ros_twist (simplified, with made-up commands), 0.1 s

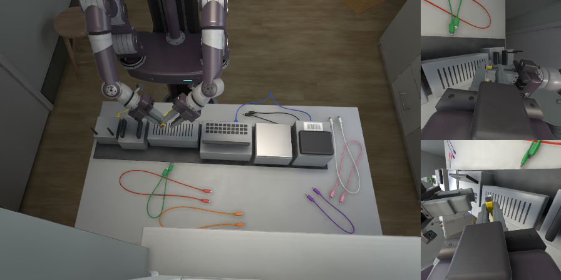R 410 -2 162, 23 71 -66, 29 -70 -65, 13. L 430 35 199, 26 -71 -65, -25 -70 67, 25. Base. Camera 918 227 1139, -41 -4 -91, -4 100 -2

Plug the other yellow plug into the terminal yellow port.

right_twist: {linear: {x: -0.061, y: 0.045, z: -0.024}, angular: {x: -0.43, y: 0.18, z: -0.08}}
right_gripper: {position: 0.000}
left_twist: {linear: {x: -0.017, y: 0.059, z: 0.065}, angular: {x: -0.06, y: -0.25, z: 0.01}}
left_gripper: {position: 0.025}
cmd_vel: {linear: {x: 0.000, y: 0.000}, angular: {z: 0.00}}
